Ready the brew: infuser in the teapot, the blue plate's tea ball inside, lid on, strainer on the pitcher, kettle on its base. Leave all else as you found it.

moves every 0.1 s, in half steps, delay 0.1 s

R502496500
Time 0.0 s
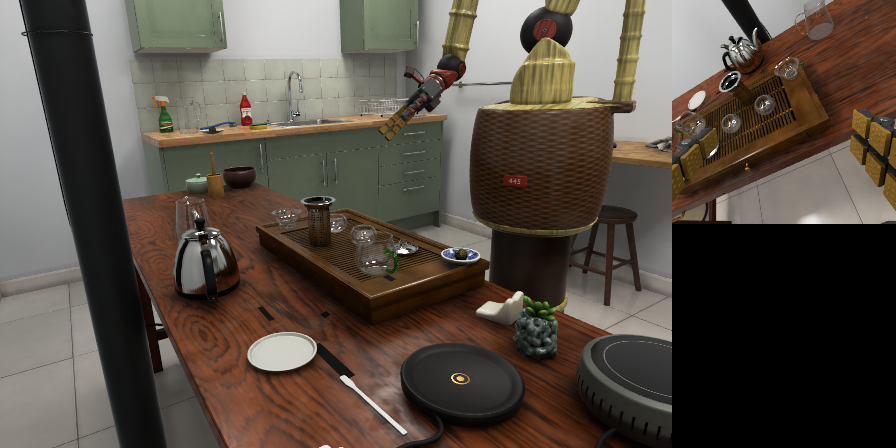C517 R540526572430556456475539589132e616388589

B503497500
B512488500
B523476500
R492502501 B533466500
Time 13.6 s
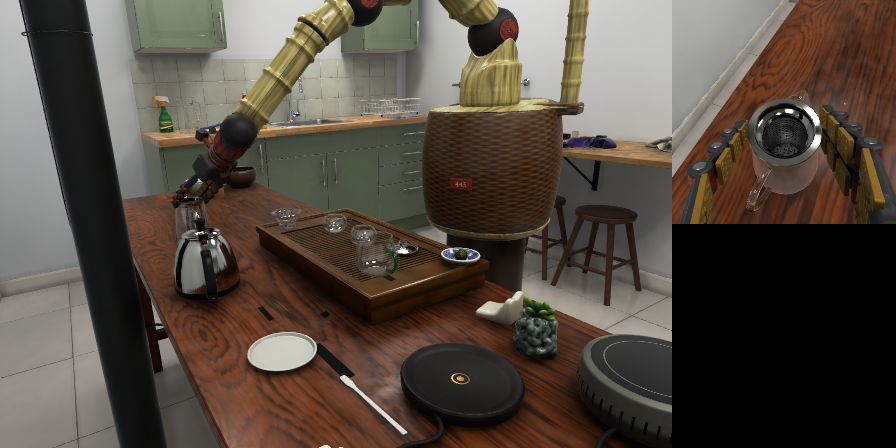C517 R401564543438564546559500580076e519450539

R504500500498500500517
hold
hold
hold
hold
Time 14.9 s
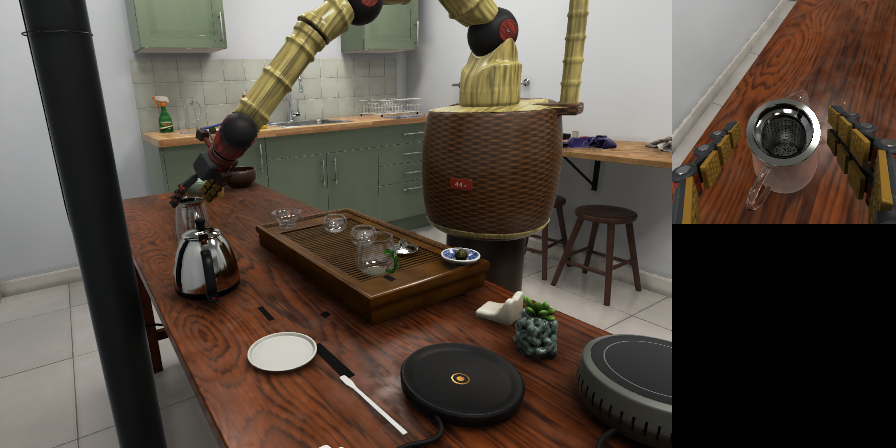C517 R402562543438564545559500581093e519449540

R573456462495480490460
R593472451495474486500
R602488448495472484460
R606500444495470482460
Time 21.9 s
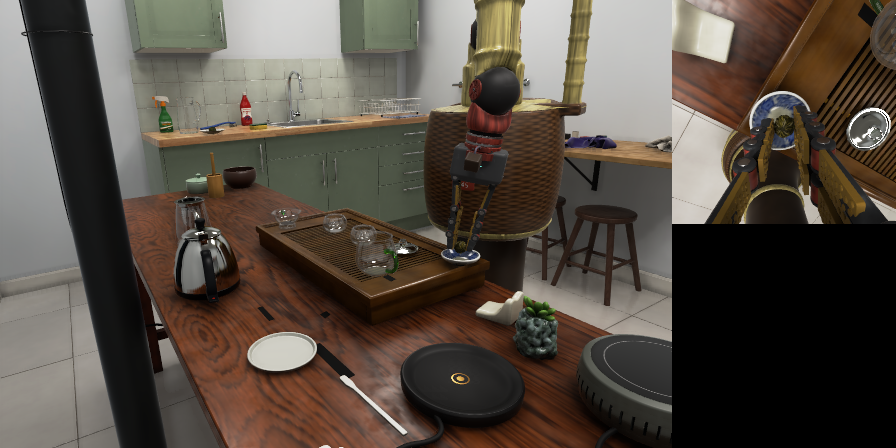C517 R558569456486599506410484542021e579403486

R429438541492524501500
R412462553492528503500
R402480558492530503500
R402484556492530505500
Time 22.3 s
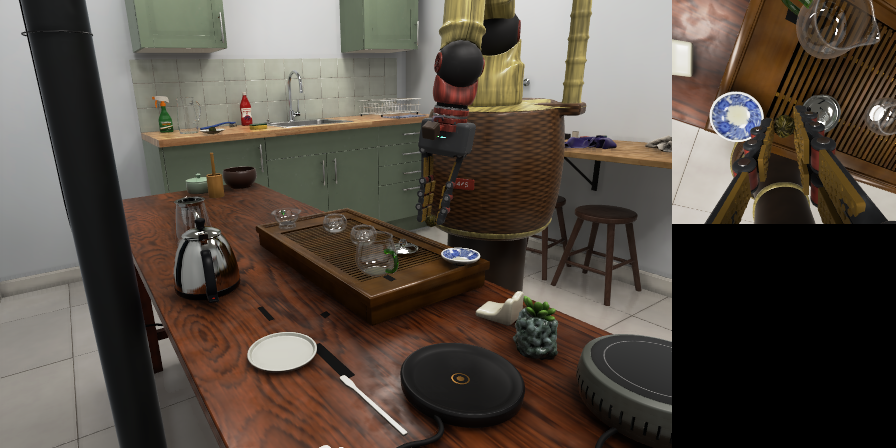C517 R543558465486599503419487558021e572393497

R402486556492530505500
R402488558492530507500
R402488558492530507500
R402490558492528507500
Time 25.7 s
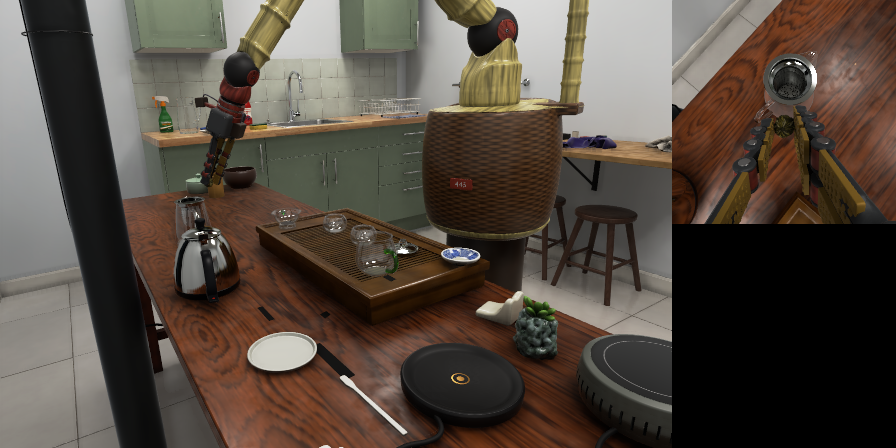C517 R418548536458590514532500595021e517410546

hold
R487500509
R469506516
R453510522
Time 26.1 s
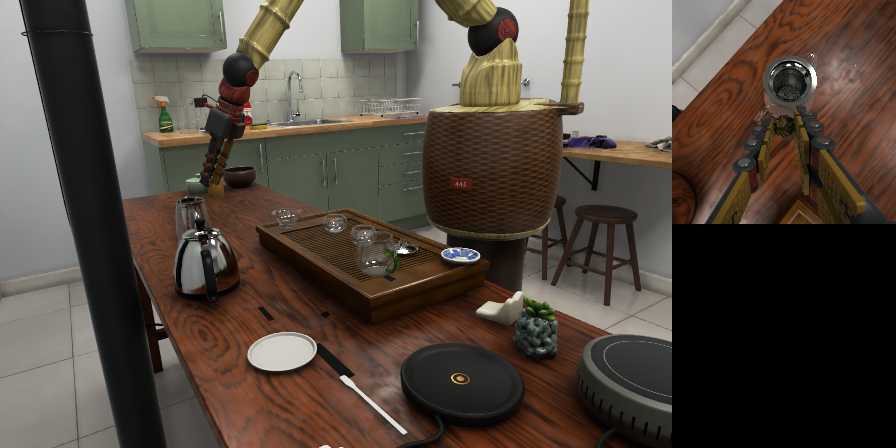C517 R416548537458590514532500595021e517410546

R448510522
R448512524
R452516524
R461520519
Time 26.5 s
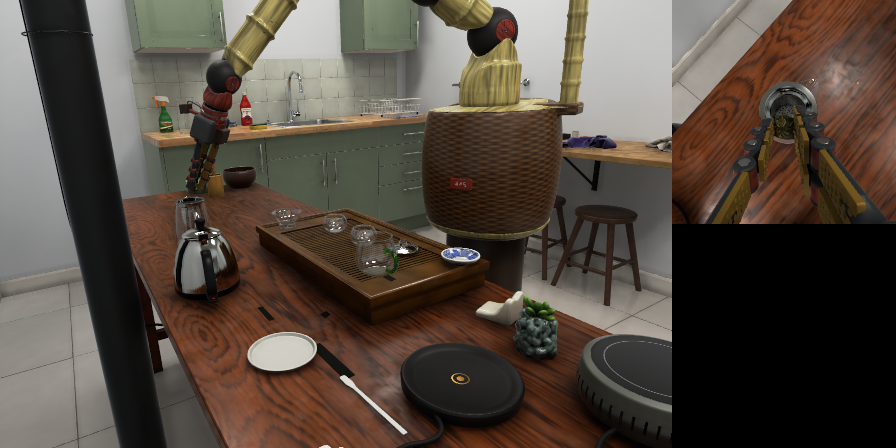C517 R405552541459590514532500595021e511418549

R475526512
R486528507
R496524504
R500512502
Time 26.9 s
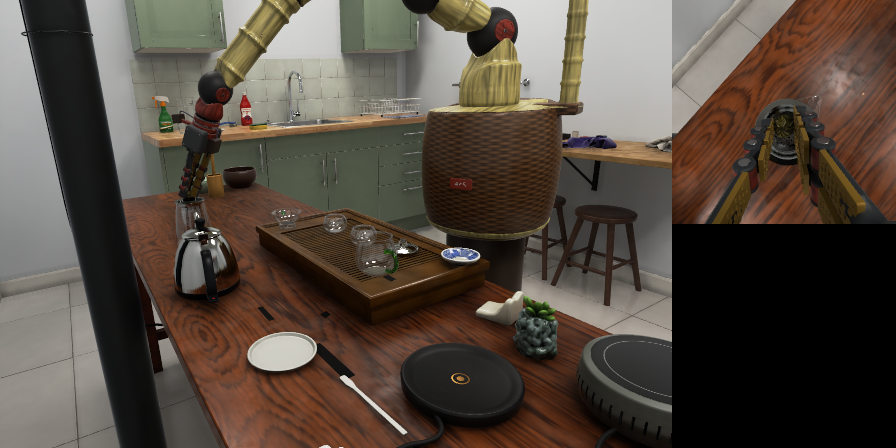C517 R400558544459590514532500595021e507426551

hold
R504496500
hold
R504496500500500500510
R504496500500500500508
hold
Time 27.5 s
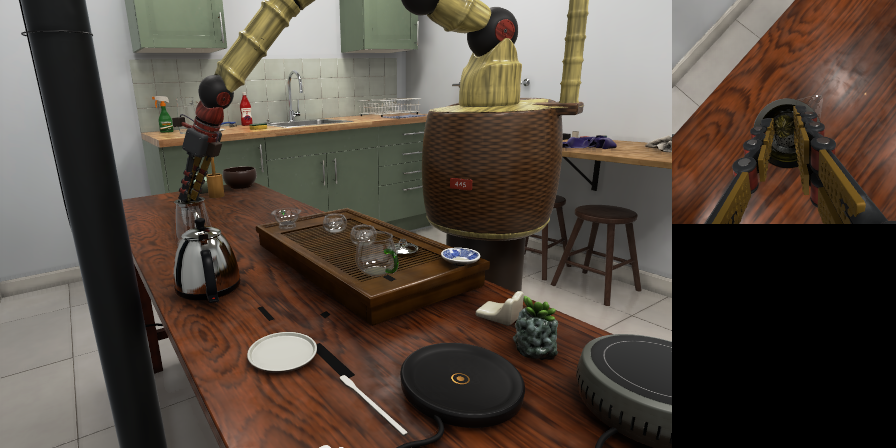C517 R400560544458590514532500595021e506428551

hold
hold
hold
hold
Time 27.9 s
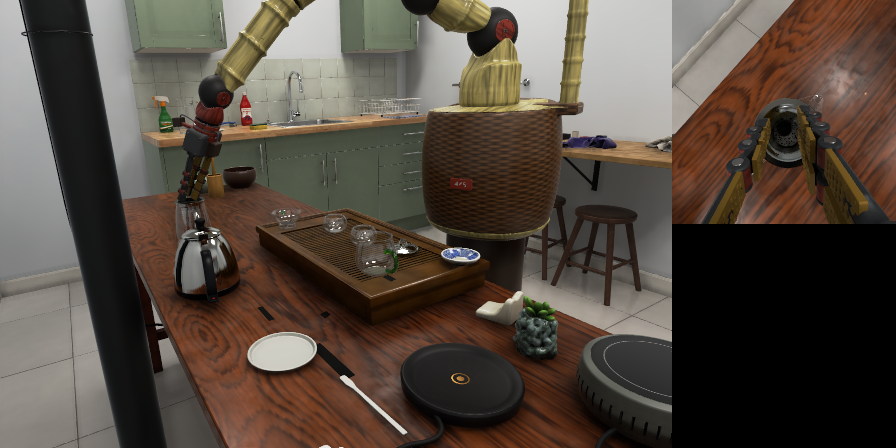C517 R400560544458590514532500595029e506428551

hold
hold
hold
hold
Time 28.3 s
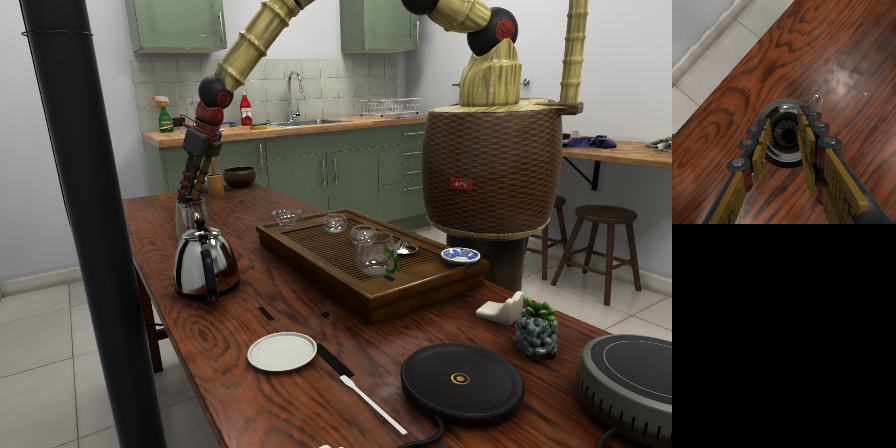C517 R400560544458590514532500595029e506428551

R504494502
hold
hold
hold
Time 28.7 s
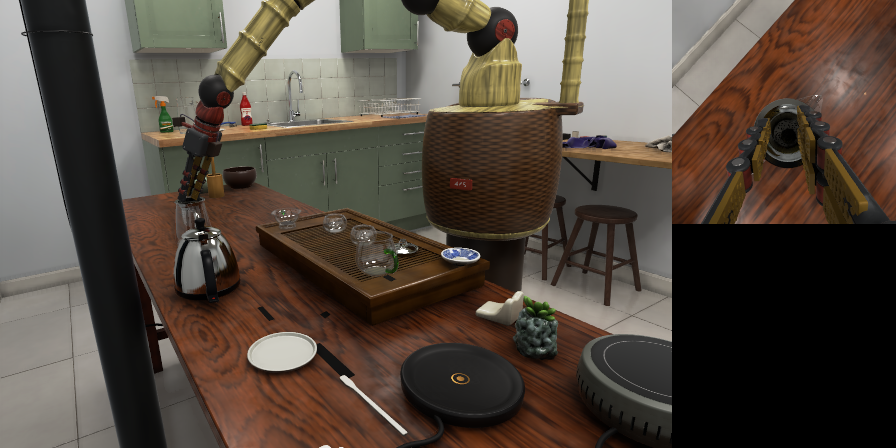C517 R400559544458590514532500595029e506427551

R506472500
R514450495500498500500
R543442481500486500500
R578458468500476498500
R601478458500468496500
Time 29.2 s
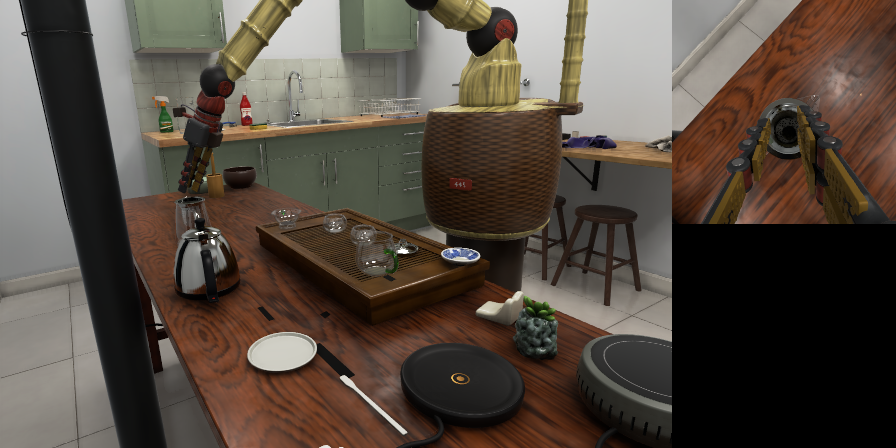C517 R403553542458590512529500596029e510420551

R607492452500464496500
R613504449500462496500
R613506451500464496500
R613504451500464496500
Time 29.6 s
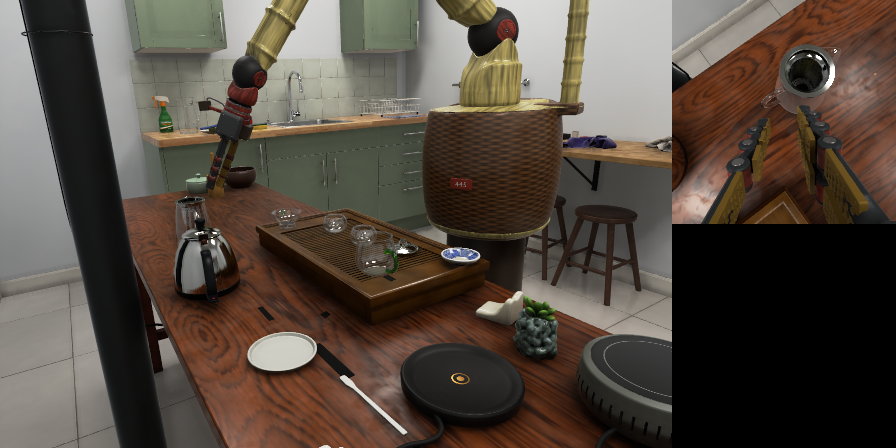C517 R421550534457590504508500600029e518407549

R615504451500464496500
R615504451500462496500
R617508451500462496500
R617508451500462496500
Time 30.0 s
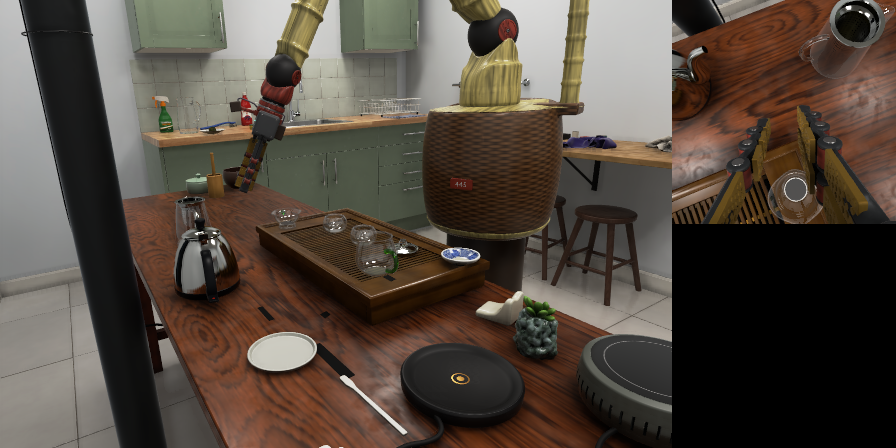C517 R445551523460591492480499598029e527400546

R621508449500464496500
R619506451500464496500
R619508451500462496500
R615508451502462496500
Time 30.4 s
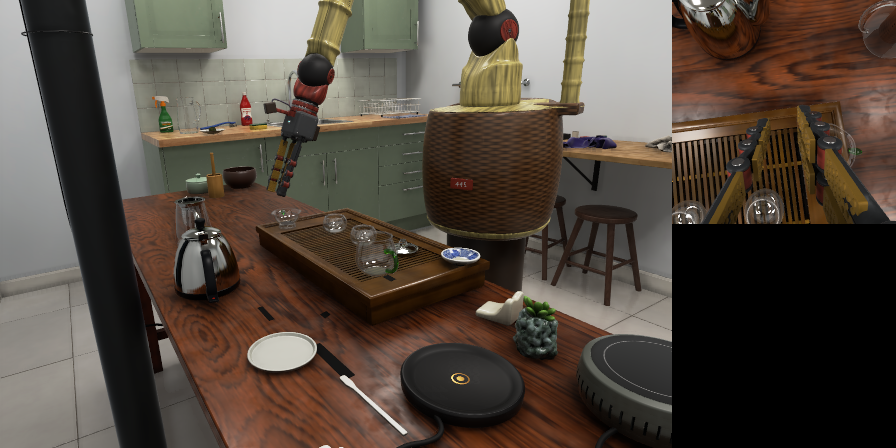C517 R467552513465592483456499590029e537396543

R615508451502462496500
R615506451502462496500
R615506451500462496500
R615506451500462496500
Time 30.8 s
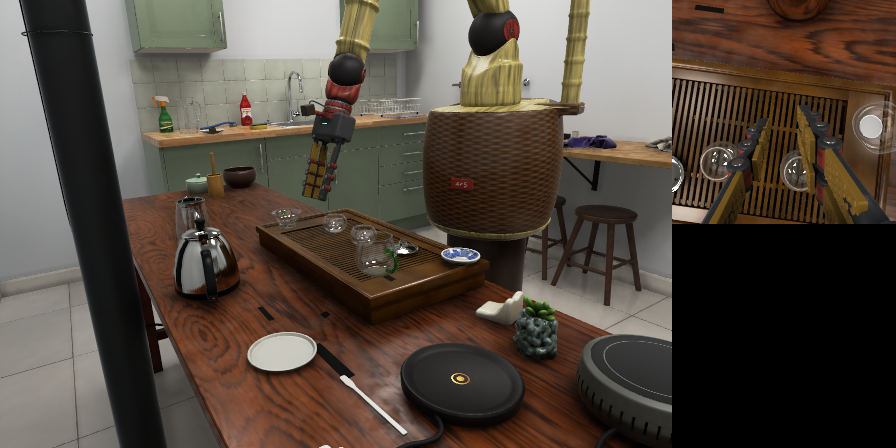C517 R490554503472593477434499575029e546394539

R615506451502462496500
R615504453502462498500
R613504453502462498500
R609504456502464496500
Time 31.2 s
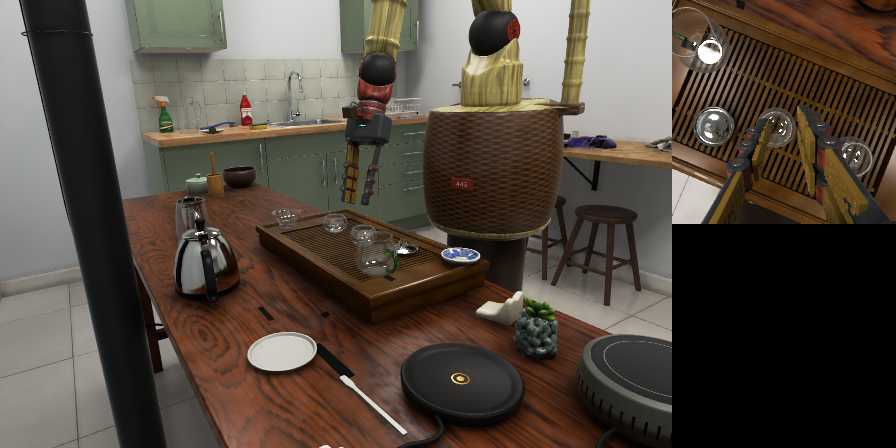C517 R512555493480594472417499556029e556392534

R601504456502466496500
R580504464500472498500
R556504476500480498500
R529500490
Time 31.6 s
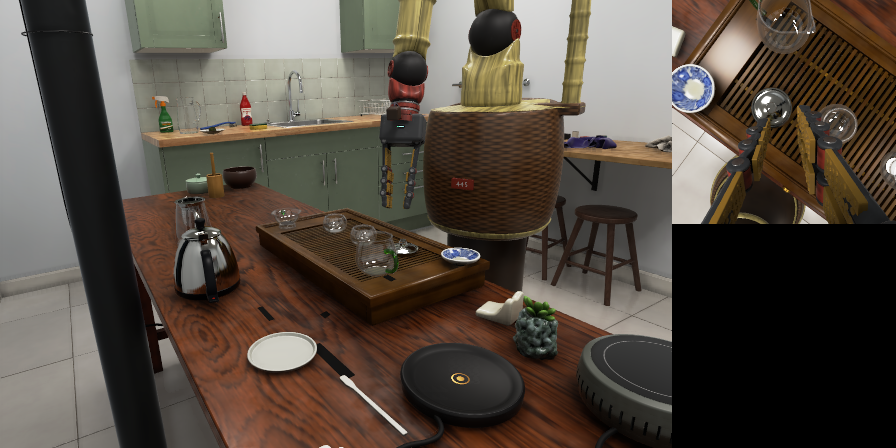C517 R532556484487595470407499535029e564392529

R512500497498496498500
hold
R500498504
hold
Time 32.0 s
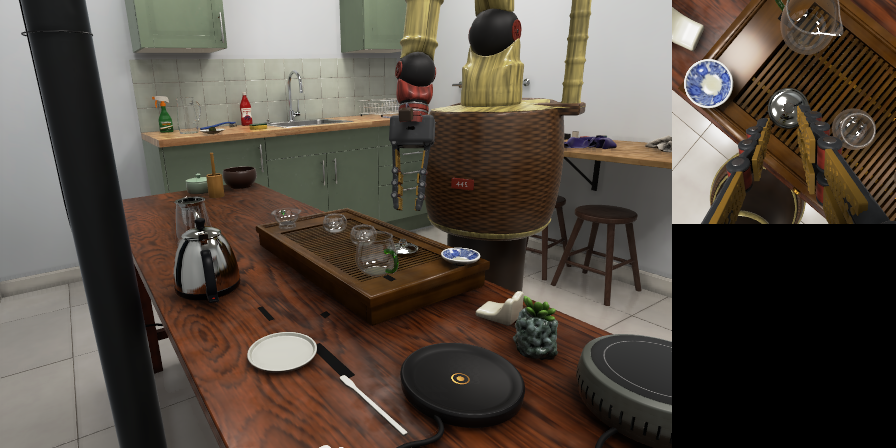C517 R536557482489594469405500531029e566392527

hold
R498498504
hold
hold
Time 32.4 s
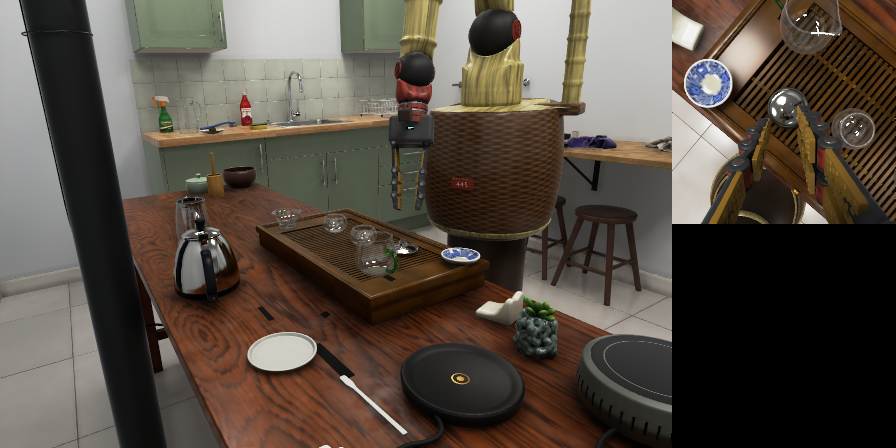C517 R536557483490594469405500531029e565392528

R500498502
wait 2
R498516496
R493536492
R489552487
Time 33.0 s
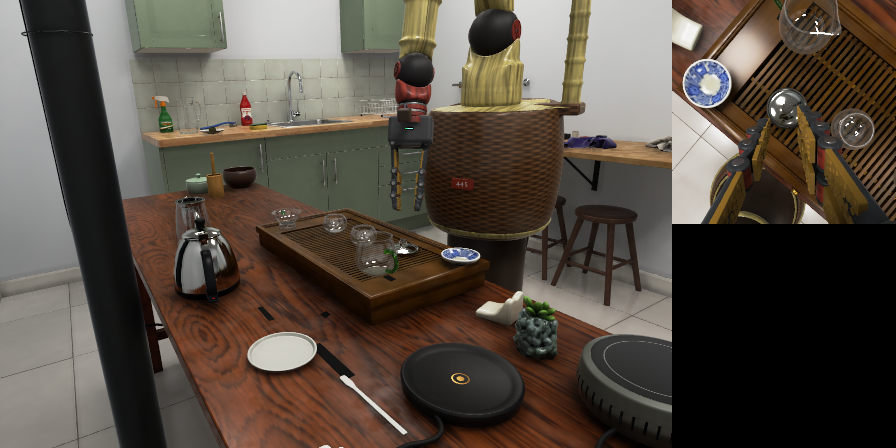C517 R535558482490594469405500531029e565393527

R487554485e474554468
R491548487500500500500
R495540490
R497528492
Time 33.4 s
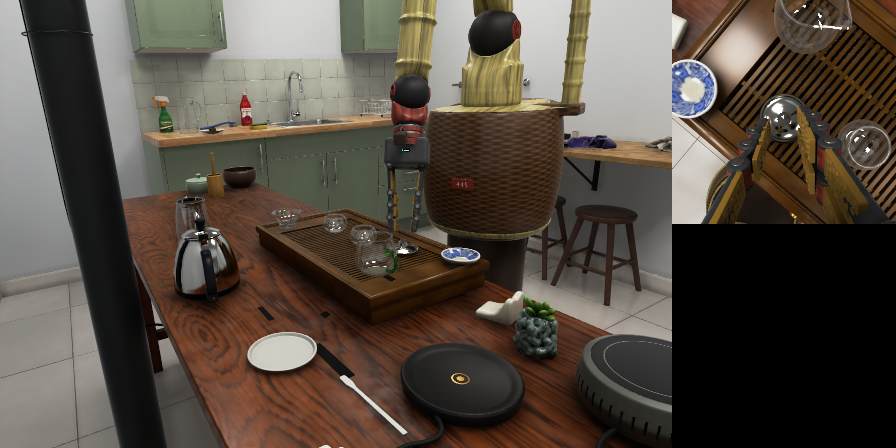C517 R533569479490595469405500531029e560403522

R498520496
R500510500
hold
hold
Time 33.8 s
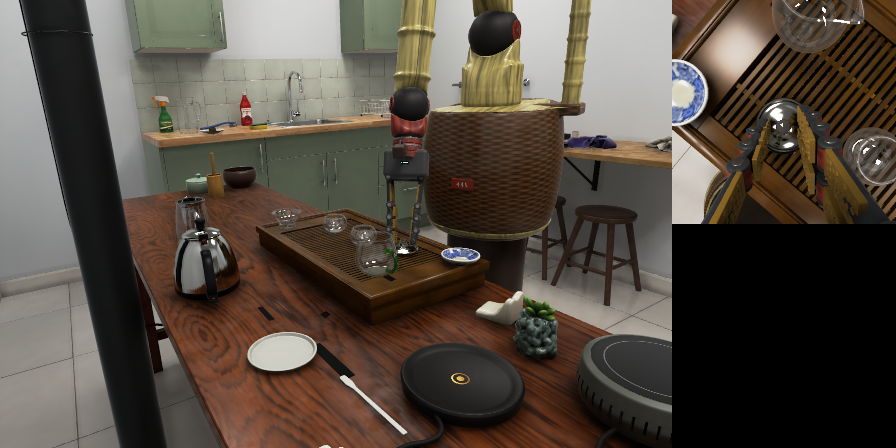C517 R532574477490595469405500531029e559408520

R500496502500500500480
hold
hold
hold
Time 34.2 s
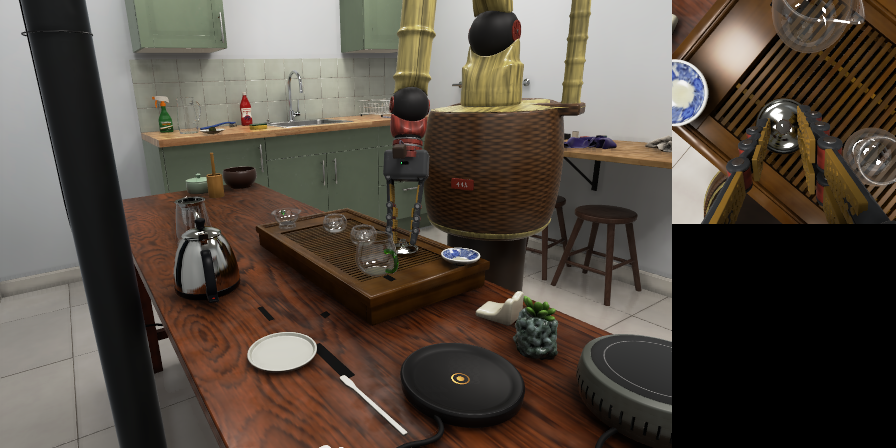C517 R532574477490595469405500531029e559408520

hold
hold
hold
hold
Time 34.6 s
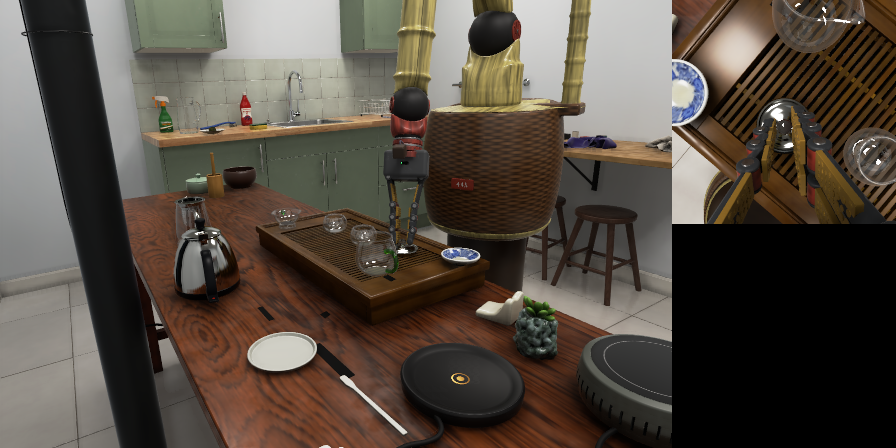C517 R532574477490595469405500531016e559408520

hold
hold
hold
hold
R500474502
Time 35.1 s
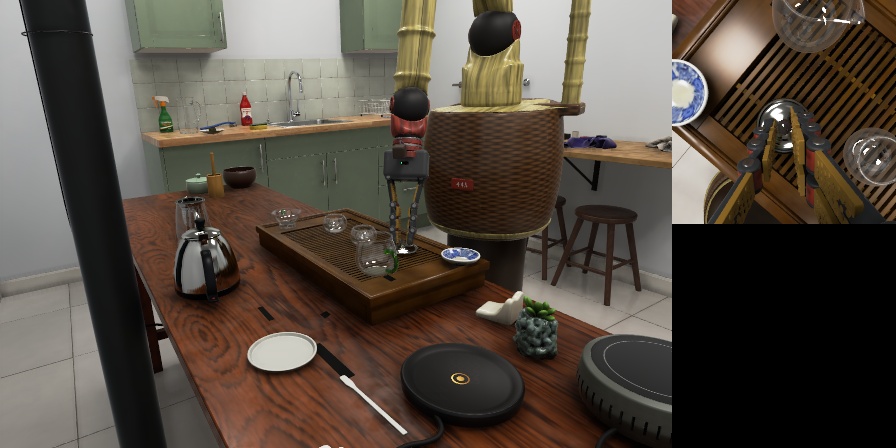C517 R532574477490595469405500531015e559408520

R498448502500504500500
R490416505500512500500
R483402511500522500500
R461410521500532500500
